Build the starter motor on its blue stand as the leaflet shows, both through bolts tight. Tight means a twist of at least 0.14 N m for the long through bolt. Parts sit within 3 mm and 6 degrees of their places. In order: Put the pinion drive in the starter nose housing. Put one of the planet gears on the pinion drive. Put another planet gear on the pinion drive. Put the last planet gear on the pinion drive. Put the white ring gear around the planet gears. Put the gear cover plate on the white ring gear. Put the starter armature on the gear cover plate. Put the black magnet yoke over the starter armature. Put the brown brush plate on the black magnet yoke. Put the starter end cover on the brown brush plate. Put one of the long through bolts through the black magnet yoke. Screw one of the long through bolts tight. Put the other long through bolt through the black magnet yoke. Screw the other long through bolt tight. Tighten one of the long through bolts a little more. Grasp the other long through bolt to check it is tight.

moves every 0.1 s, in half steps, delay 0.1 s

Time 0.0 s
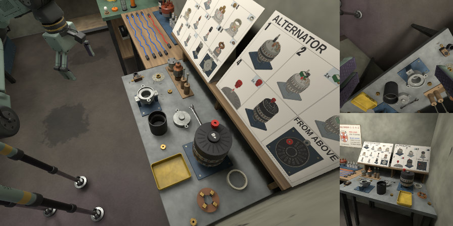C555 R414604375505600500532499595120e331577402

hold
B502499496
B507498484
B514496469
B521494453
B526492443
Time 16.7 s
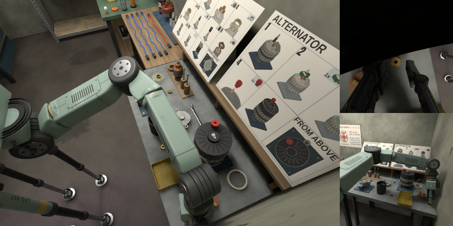C555 R512657258502598479401500490032e464592348

hold
hold
R501516502502498499500e503512501
R501530502502496499500
R501534502
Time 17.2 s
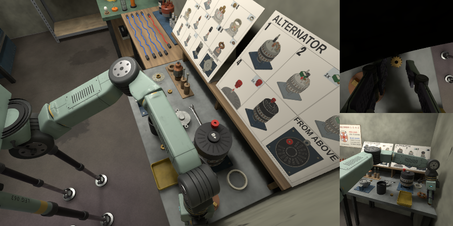C555 R512659259503598480401500489032e464593349

R501526502500498500481
R500516500500502500500
R500506500500504500500
hold
hold
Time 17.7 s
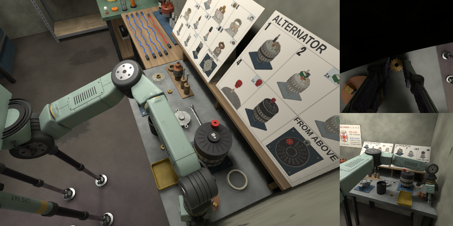C555 R512663259503598480401500489020e465595349

hold
hold
R500500500500500500492
hold
hold
hold
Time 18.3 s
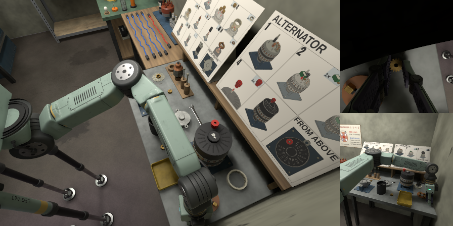C555 R512663259503598480401500489019e465595349

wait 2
R494480513
R488460532
R477452559
R468456581
R465462595
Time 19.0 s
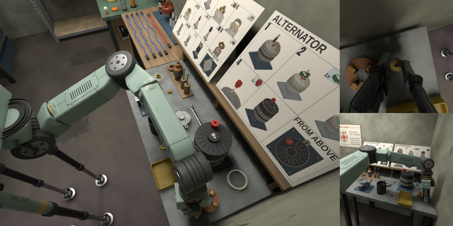C555 R509656268503598480401501489019e460592355

R463466599
R461470598
R463470599e429496571
R463474599e429502566
R463476599e425504561
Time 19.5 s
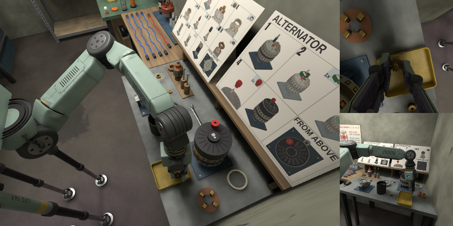C555 R499647293503598479401501489019e442587375

R462476602
R463478599
R463480599
R461480600
R460482603
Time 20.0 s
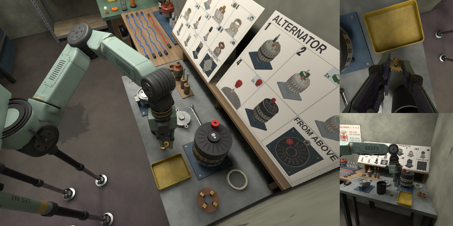C555 R489641320503598479401501489019e421588390

R463484599e423516529
R462486602e424520526
R462486602e427516520
R460488603e429516516
R462490602
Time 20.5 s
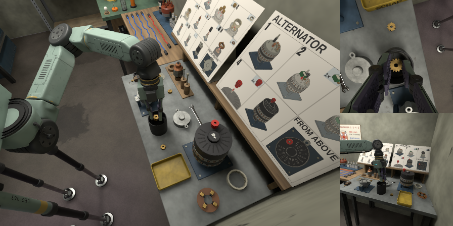C555 R479637347503598479401501489019e399592398

R462494602
R463498599
R465504595
R470512585
R479522562
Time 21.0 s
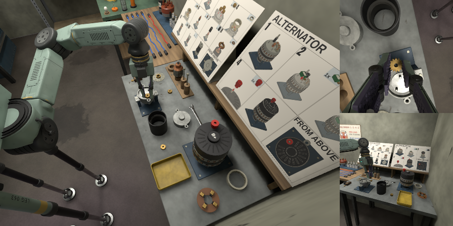C555 R469636373503598479401501489019e381597400

R487526535
R493516514
R498506504
hold
hold
hold
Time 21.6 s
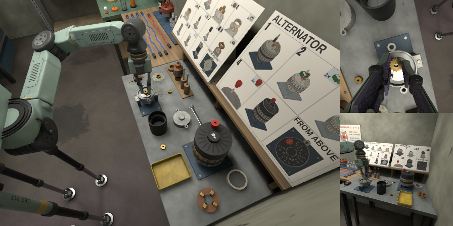C555 R466640380503598480401500489019e377600401

R503504501500502500500
R503508501e504510502
R503512501e504512502
R500512500e501510502
R500510500501500502500
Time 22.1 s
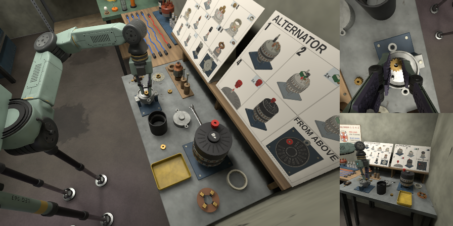C555 R467642380502598480400500490019e377601401

R500510500
R500512500
R500512500
hold
R500502500
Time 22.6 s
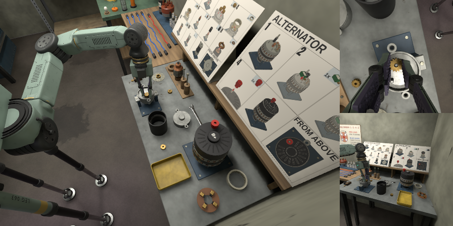C555 R467645380502598480400500490019e377603401

hold
hold
R500500500500500500510
R500500500500500500507
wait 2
R501488494
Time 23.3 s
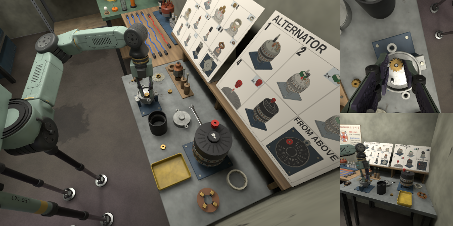C555 R467645380502598480400500490026e377603401

R504468488502502499500
R513454465504504499500
R522456435507506500500
R530468411508508502507
R533480401510508501500
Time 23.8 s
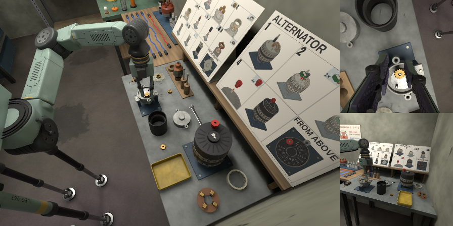C555 R470636370501599484400500494026e382597400

R534490399510508501500
R532498400510508501500e574472485
R531510402509508499500
R533520401509510499500
R532534407509508499500
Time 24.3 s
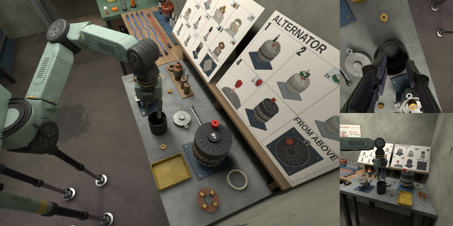C555 R478636344500600494400500501033e400587396

R529548414507508500500e587514479
R525560429506506498500e582544486
R518572447503504498500e563544490
R510570467502502499500e538528492
R504554485502502499500e518520498
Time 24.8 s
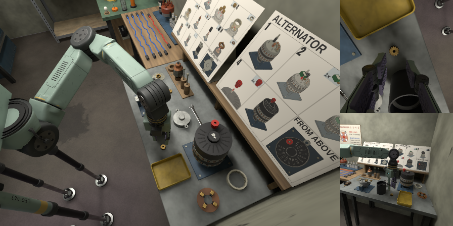C555 R485651324500600500400500507033e422591390

R502534496
hold
R500502500
hold
hold
R501516502498498501500
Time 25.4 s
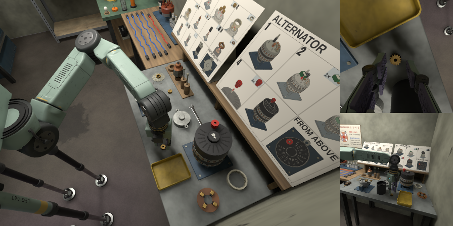C555 R485657323500600501400500508033e425594390

R503530501497494499500
R503532501
R500526500500500500480
R500514500
R500506500500504500500
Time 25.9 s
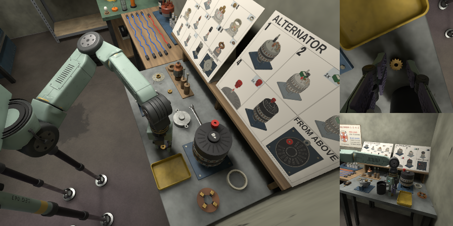C555 R486663323500600500400500505032e425597391

hold
hold
hold
R498474501500500500492
R498448504
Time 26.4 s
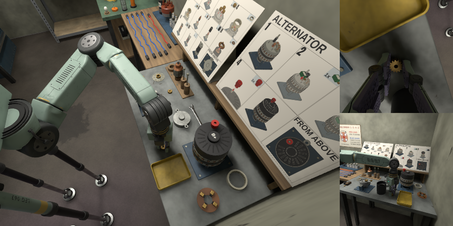C555 R486664323500600500400500507019e425597391

R496422515
R493410529
R488412547500502500500e458472509
R483420562e448484515
R478440575
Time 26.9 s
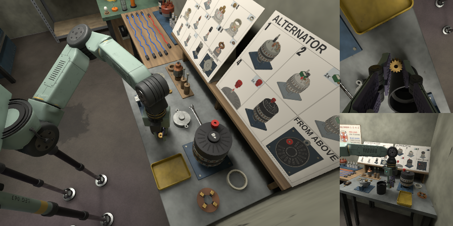C555 R484644329501600500400501508019e418589391

R474452587501502502500
R472468595
R471480598
R474492601500502500500
R471500598e442528517
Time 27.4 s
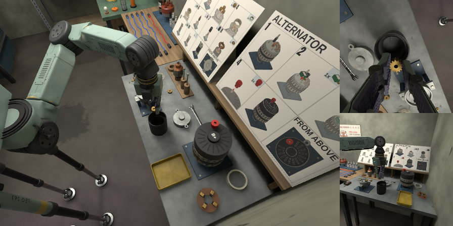C555 R477632352501600499400501509019e400589397

R471510598501502502500e439512509
R471518601e436494501
R474524591e443502501
R479528576502502499500
R484532556
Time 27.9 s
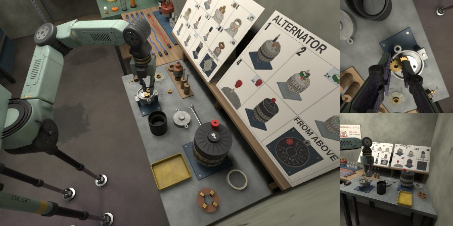C555 R470635378500600499401500511019e384592399

R490528533
R496516515
hold
hold
hold
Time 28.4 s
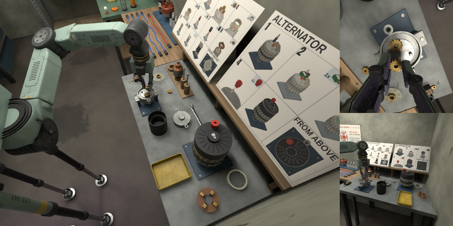C555 R467641387500600500401500511019e379596400

R500502500
R502506499
R502510499
R500510500
R500510500
R499510498
